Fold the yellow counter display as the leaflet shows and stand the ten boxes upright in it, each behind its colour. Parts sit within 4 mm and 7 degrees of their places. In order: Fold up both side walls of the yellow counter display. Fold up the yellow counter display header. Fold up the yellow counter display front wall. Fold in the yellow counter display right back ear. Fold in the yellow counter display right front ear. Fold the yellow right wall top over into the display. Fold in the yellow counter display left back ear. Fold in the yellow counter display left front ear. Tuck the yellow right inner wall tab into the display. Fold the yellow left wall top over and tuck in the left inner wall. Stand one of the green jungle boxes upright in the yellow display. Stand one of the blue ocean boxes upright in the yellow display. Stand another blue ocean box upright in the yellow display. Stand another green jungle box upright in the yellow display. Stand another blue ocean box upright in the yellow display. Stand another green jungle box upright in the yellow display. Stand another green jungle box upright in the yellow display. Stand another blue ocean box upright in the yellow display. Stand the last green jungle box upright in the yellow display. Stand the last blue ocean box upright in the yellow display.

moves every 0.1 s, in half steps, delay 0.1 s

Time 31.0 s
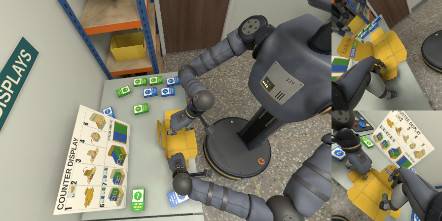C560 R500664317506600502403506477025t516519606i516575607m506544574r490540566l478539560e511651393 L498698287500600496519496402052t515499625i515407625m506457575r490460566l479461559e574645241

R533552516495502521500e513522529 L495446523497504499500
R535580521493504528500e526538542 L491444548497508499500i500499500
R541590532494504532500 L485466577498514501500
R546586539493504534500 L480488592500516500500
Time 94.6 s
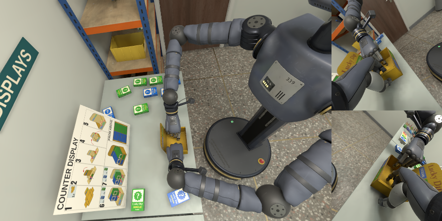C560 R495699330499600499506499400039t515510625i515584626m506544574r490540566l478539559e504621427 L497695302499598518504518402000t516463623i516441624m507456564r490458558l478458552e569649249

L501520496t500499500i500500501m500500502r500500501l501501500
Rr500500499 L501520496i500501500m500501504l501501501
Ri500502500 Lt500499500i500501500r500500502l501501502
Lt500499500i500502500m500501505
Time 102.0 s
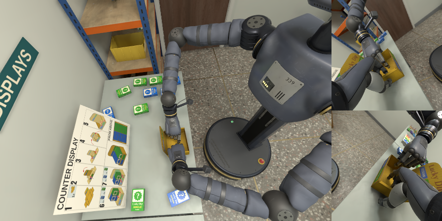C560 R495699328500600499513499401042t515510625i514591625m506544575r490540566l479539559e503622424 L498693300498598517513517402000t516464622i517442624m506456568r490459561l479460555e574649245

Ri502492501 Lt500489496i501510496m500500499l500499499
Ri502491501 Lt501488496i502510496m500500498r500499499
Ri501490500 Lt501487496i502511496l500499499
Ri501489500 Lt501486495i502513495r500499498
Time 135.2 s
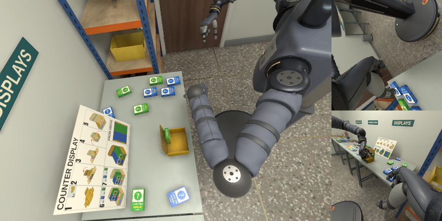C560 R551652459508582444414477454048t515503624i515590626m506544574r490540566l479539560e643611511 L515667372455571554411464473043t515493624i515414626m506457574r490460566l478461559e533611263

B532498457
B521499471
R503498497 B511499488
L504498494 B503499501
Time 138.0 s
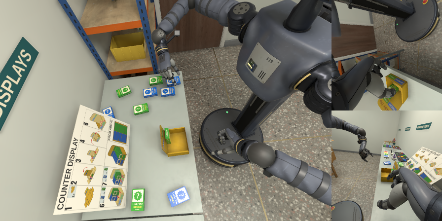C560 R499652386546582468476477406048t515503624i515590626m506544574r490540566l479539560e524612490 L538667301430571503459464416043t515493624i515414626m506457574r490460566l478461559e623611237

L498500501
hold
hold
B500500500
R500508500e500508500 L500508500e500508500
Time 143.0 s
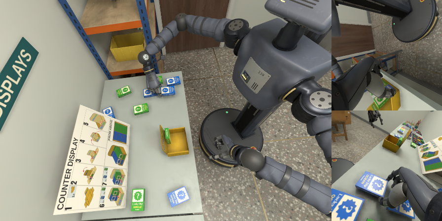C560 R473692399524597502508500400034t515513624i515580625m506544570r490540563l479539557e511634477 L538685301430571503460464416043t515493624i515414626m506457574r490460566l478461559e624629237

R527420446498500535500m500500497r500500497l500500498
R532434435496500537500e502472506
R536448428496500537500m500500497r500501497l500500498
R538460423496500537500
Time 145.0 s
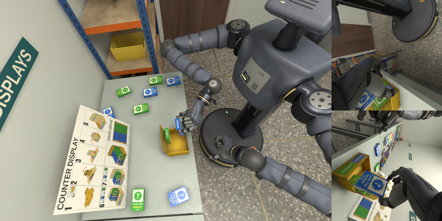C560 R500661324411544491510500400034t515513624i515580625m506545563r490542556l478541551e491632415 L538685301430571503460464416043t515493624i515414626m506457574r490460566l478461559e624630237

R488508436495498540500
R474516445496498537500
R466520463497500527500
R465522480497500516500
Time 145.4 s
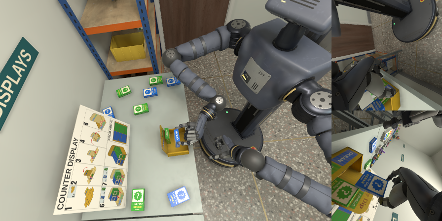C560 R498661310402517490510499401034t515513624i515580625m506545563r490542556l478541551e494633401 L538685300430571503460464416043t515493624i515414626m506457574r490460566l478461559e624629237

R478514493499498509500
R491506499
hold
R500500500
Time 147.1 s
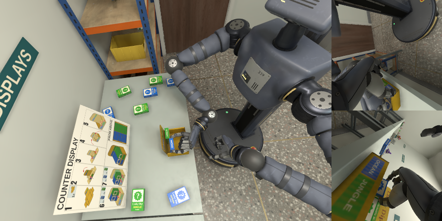C560 R491680308401511490510499400034t516513624i515580625m506545563r490542556l478542551e496644400 L538685301430571503460464416043t515493624i515414626m506457574r490460566l478461559e624629237

R498504501
hold
R500502500t500507500i501493500
R500502500t500502500i500498500
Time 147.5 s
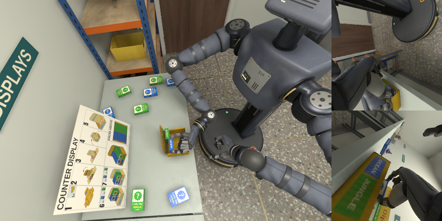C560 R490680308401511490510499400034t516513624i514580625m506545563r490543556l478542551e496644400 L538685301430571503460464416043t515493624i515414626m506457574r490460566l478461559e624629237

Rt500499500i500501500
Rt501498500i500502500
Rt501496500i500503500
Rt501495500i500504500
Rt500496500i501504500m500499505r500498504l501498504
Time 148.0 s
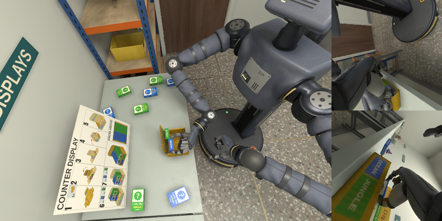C560 R490681308401511490510499400039t516510624i514583626m506545563r490543556l478542551e496645400 L538685301430571503460464416043t515493624i515414626m506457574r490460566l478461559e624629237

Rt499498500m500498507r500499503l500499503
Rm500498508r500498507l501498506
Rm500500506r500499504
Rm500501505l500500503
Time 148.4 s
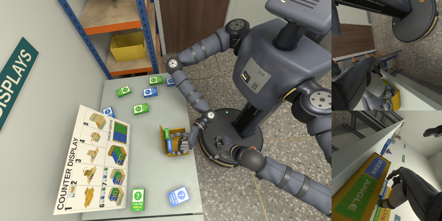C560 R490681308401511490510499400042t516507624i515586626m506542570r490541561l478540555e496645400 L538685301430571503460464416043t515493624i515414626m506457574r490460566l478461559e624629237

Rr500500502l500500502
Rr500500502l500500502
Rr500500502l501499502
Rr500500502
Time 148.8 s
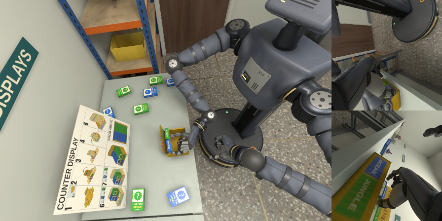C560 R490681308401511490510499400043t516507624i515586626m506544574r490540564l478540558e496645400 L538685301430571503460464416043t515493624i515414626m506457574r490460566l478461559e624629237

Rr500500502
Rt500498500i500502500
R503488508501500496500t500496500i500504500e494484506
R507472519500500489500
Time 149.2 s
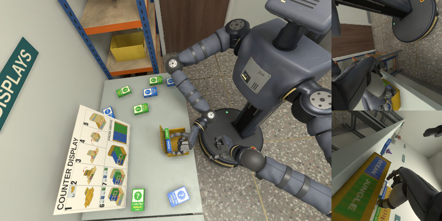C560 R490681308401511490510499400043t515507624i515587626m506544574r490540566l479539559e496645400 L538685301430571503460464416043t515493624i515414626m506457574r490460566l478461559e624629237

R502462535503500480500
R491462552504498469500
R480462564504498463500
R475468568505500460500e483452595
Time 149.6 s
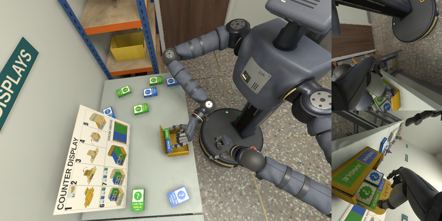C560 R490674317405529490511500401048t515503624i515590626m506544574r490540566l479539559e493638409 L538685300430571503460464416043t515493624i515414626m506457574r490460566l478461559e624629237

R474474569505500460500e491448594
R472476570505500460500e498448603
R468480571505498460500e508452605
R464482572505498460500
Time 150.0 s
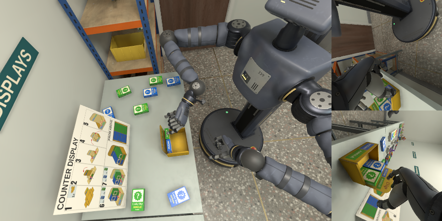C560 R485669332417555491511500401049t515503624i515590626m506544574r490540566l479539559e491628430 L538685300430571503460464416043t515493624i515414626m506457574r490460566l478461559e624629237

R462488573505500460500
R460490574505500460500
R458496574505500460500
R457500575505500460500
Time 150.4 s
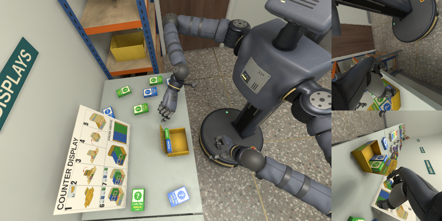C560 R477667347436577492512500401049t515503624i515590626m506544574r490540566l479539559e495619451 L538685301430571503460464416043t515493624i515414626m506457574r490460566l478461559e624629237

R454504574507500459500
R452510574507500459500
R452514574505498460500
R450518575505498460500e512510521
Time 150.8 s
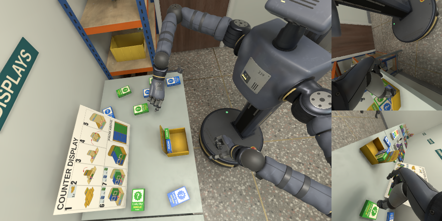C560 R468669364461592496512500401049t515503624i515590626m506544574r490540566l479539559e502616464 L538685301430571503460464416043t515493624i515414626m506457574r490460566l478461559e624629237

R448524574505498460500
R448530574507498459500
R448532574507498459500
R446534574505498460500
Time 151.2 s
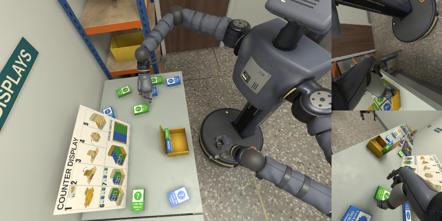C560 R458675380490599499513500401049t515503624i515590626m506544574r490540566l479539559e503619467 L538685301430571503460464416043t515493624i515414626m506457574r490460566l478461559e624629237

R442540576506500462500
R442546576507500461500e472524444
R452548562506500468500e469524437
R467542544503500480500
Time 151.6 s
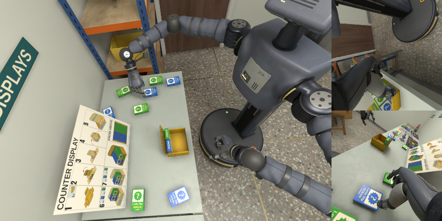C560 R447684396518598503514500401049t515503624i515590626m506544574r490540566l479539559e499625459 L538685301430571503460464416043t515493624i515414626m506457574r490460566l478461559e624629237

R482530526502500489500
R491514512502500495500
hold
hold
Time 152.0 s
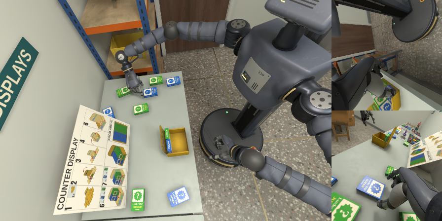C560 R444689400526596503514500401049t515503624i515590626m506544574r490540566l479539559e495629451 L538685301430571503460464416043t515493624i515414626m506457574r490460566l478461559e624629237

hold
R501500502
Rt500502500i500499500
R500512500t500503500i500498500
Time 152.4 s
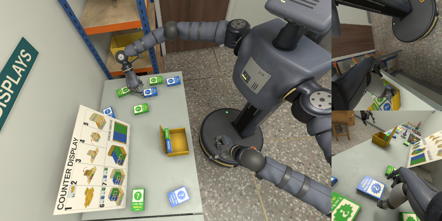C560 R444689400526596504514500401049t515503624i515590626m506544574r490540566l479539559e495629451 L538685301430571503460464416043t515493624i515414626m506457574r490460566l478461559e624629237

R502530499501500502500t500501500i499500500
R502542499t500502500i500498500
R500540500t500507500i500494500m500500498r500500498l500500499
R500526500t499500500i500501500m500500501r500499500l500500501
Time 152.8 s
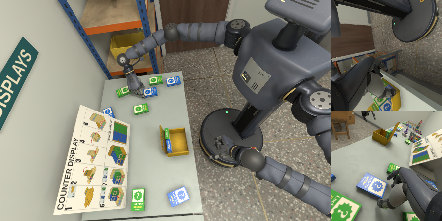C560 R444695400525597504514501401046t515506624i515589626m506544574r490540566l479539559e496632451 L538685301430571503460464416043t515493624i515414626m506457574r490460566l478461559e624629237

R500510500t499500500i500499500m500500501r500500501
Rt500498500i500501500m500500501r500500501l500500501
Rt500501500i500499500
Rt500509500i500492500
Rt500511500i500489500
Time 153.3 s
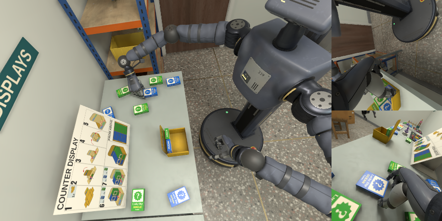C560 R444698400525597504514500401043t515507624i515587626m506544574r490540566l478539560e495634450 L538685301430571503460464416043t515493624i515414626m506457574r490460566l478461559e624629237

Rt500511500i500489500
Rt500499500i500499500
Rt501503500i501496500m500500499r500500499l501500499
Rt501507499i501492499m500500497r500500497l501500497
R503482497499500503500
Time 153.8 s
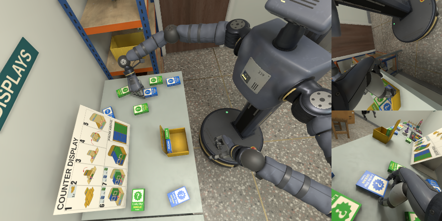C560 R444698400525597504514500401035t515512625i515581626m506544574r490540566l478539560e495634450 L538685301430571503460464416043t515493624i515414626m506457574r490460566l478461559e624629237

R507458491498500507500t500509499i500491499m500500497r500500497
R517438477498500518500t500510499m500500497r500500497l501500497e516458550
R532428459496500529500i501491499m500500497e529448568
R544428446494502536500m500500497r500500497
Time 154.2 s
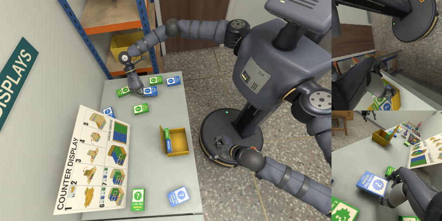C560 R446688397516599503514501401034t515513624i514580625m506544570r490540562l479539556e497629456 L538685301430571503460464416043t515493624i515414626m506457574r490460566l478461559e624629237

R550434438494502538500m500500497r500500497l500500498
R552444431495500540500
R554450426493500541500t500509499m500500497r500501497l500500498
R556456425493500539500 L500500500
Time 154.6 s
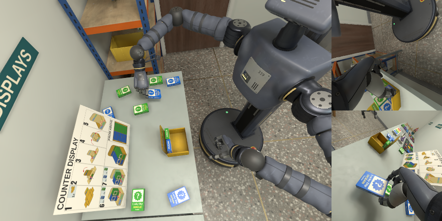C560 R454676385491600500513501401034t515513624i515580625m506544567r490540559l479539554e503621468 L538685301430571503460464416043t515493624i515414626m506457574r490460566l478461559e624629237

R556460425494500538500m500500497l500501498e502470499
R558464424494500538500e495464487
R557466422494502538500t501509499m500501498r499501499
R557470420495502540500
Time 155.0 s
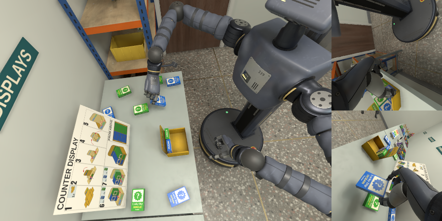C560 R466666367459591496512501401034t515513624i515580625m506544563r490541557l479540552e504615468 L538685301430571503460464416043t515493624i515414626m506457574r490460566l478461559e624629237

R556472419495500540500r500502499l500501499
R556478419495500540500
R555482417493502541500
R556486414493502541500
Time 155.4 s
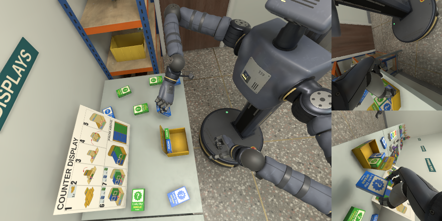C560 R476661352438578494512502401034t515513624i515580625m506545563r490542556l478541551e499612458 L538685301430571503460464416043t515493624i515414626m506457574r490460566l478461559e624629237

R556490412493502541500e465512383
R556500412495502540500e472518368
R556508412495500540500e484522359
R551514412495500540500e497526355
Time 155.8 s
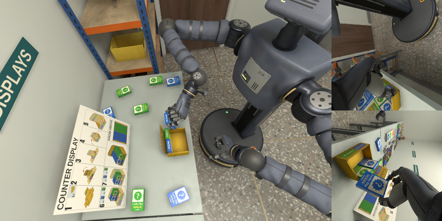C560 R489659331416553492510501401034t515513624i515580625m506545563r490543556l478541551e491615433 L538685301430571503460464416043t515493624i515414626m506457574r490460566l478461559e624629237

R547518411495502540500e512532354
R532524423497502533500
R511526443498500524500
R497516469498498513500
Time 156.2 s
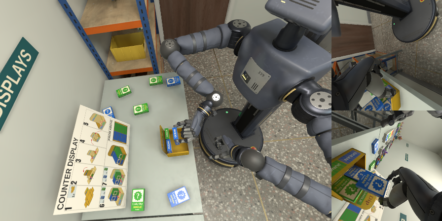C560 R496662313405530492509500400034t515513624i515580625m506545563r490543556l478541551e493621404 L538685300430571503460464416043t515493624i515414626m506457574r490460566l478461559e624629237

R497510491
hold
R500500500500500500500
hold
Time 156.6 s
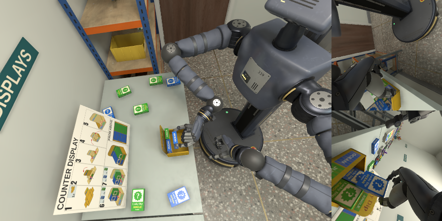C560 R496664311404526491510500400034t515513624i515580625m506545563r490543556l478541551e494624400 L538685301430571503460464416043t515493624i515414626m506457574r490460566l478461559e624629237

hold
R490518497
R483538493497498499500
R485556493e503534497
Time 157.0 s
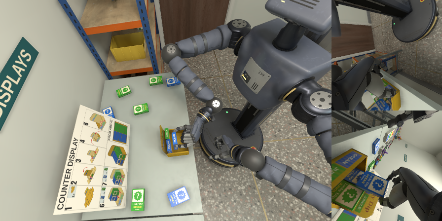C560 R495666310404526491510500400034t515513624i515580625m506545562r490543556l478541551e494625399 L538685301430571503460464416043t515493624i515414626m506457574r490460566l478461559e624629237

R494566494e508538487
R499556492e507530485
R499538492e505520490
R496518495e503514497
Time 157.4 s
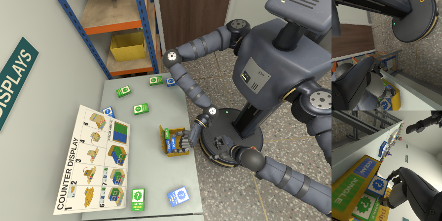C560 R493678308404526490510499401034t515513624i515580625m506545563r490543556l478541551e495632398 L538685301430571503460464416043t515493624i515414626m506457574r490460566l478461559e624629237

R491506499e501506502
R492504501
R496504499t500507500i500494500l500501500
Rt500502500i500498500l500501500
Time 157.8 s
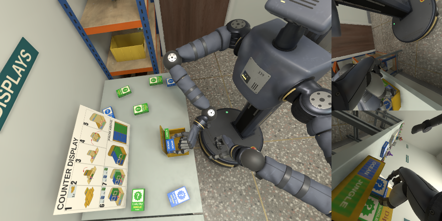C560 R492680308404526490510499401034t515513624i515580625m506545562r490543556l478541551e495633398 L538685301430571503460464416043t515493624i515414626m506457574r490460566l478461559e624629237

Rt500499500i500501500l500499500
Rt500498500i500502500l500499500
Rt500497500i500503500
Rt500496500i500504500
Rt500496500i500504500m500499505r500500503l501500501
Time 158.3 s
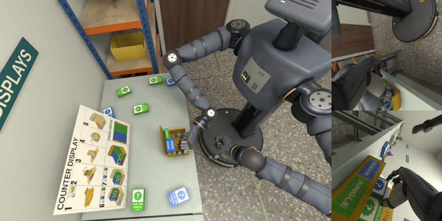C560 R492680308404526490510499401038t515511624i515583625m506545563r490543556l478541551e495633398 L538685301430571503460464416043t515493624i515414626m506457574r490460566l478461559e624629237

Rm500499506r500499504l501499505
Rm500500506r500498507
Rm500500506r499499504l501498504
Rm500500506r499500504l500499504
